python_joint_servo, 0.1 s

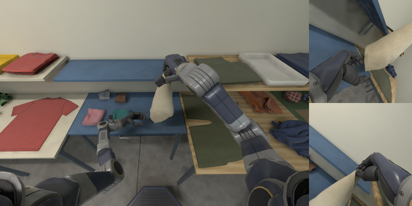R joints 27 62 -55 113 19 -78 40, 564 -56 1272, 55 15 -82, 79 21 57, 0, tips 15 41 125, 22 55 127, 1 50 125, -12 47 122, -28 49 110. L joints -10 26 45 47 64 -87 -27, 522 74 939, -21 -96 -15, -98 22 0, 41, tips 15 -19 125, 21 -75 125, 4 -76 125, -13 -76 122, -28 -76 109. Torso joints 707. Base. Head 0 48. Camera 113 0 1567, 67 0 -75, 0 -100 0
right.servo_j([0.473, 1.089, -0.961, 1.976, 0.334, -1.361, 0.700])
right.gripper.move(0.000)
right.move_thumb(0.015, 0.041, 0.125)
right.move_index(0.022, 0.055, 0.127)
right.move_middle(0.001, 0.050, 0.125)
right.move_ring(-0.012, 0.047, 0.122)
right.move_little(-0.028, 0.049, 0.110)
left.servo_j([-0.166, 0.460, 0.781, 0.828, 1.115, -1.519, -0.476])
left.gripper.move(0.041)
left.move_thumb(0.015, -0.019, 0.125)
left.move_index(0.021, -0.075, 0.125)
left.move_middle(0.004, -0.076, 0.125)
left.move_ring(-0.013, -0.076, 0.122)
left.move_little(-0.028, -0.076, 0.109)
torso.move(0.707)
base.move(0.000, 0.000, 0.000)
head.move(-0.001, 0.839)

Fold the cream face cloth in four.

right.servo_j([0.473, 1.089, -0.961, 1.976, 0.335, -1.361, 0.700])
right.move_thumb(0.020, 0.082, 0.102)
right.move_index(0.019, 0.029, 0.114)
right.move_middle(0.005, 0.039, 0.119)
right.move_ring(-0.013, 0.047, 0.122)
left.servo_j([-0.109, 0.527, 0.772, 0.634, 1.103, -1.516, -0.556])
left.gripper.move(0.034)
left.move_thumb(0.016, -0.029, 0.123)
left.move_index(0.021, -0.070, 0.124)
left.move_middle(0.004, -0.074, 0.124)
left.move_ring(-0.013, -0.073, 0.122)
left.move_little(-0.028, -0.075, 0.109)
head.move(-0.003, 0.841)
